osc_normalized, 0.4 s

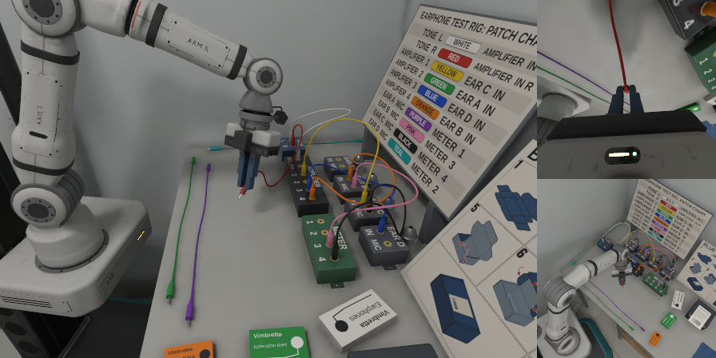R 493 65 890, -14 -29 -95, 90 -44 1, 10. Camera 640 -533 1281, -14 84 -53, 99 15 -1

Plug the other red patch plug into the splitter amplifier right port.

[0.070, 0.289, 0.086, 0.375, -0.208, -0.145, 1.00]
